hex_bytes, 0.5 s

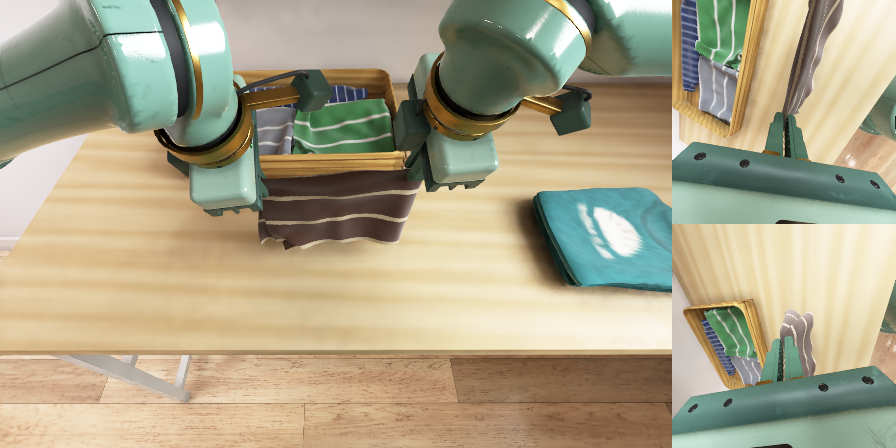R 95 274 278, -5 93 37, 11 37 -92, 4. L -92 285 260, 4 93 37, 12 37 -92, 4. Base. Head 0 54. Camera 1237, 0 81 58, 100 0 0

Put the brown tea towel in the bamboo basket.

80C8247EC83081C87EF1D7FC7C480981881188AF29800800800800800
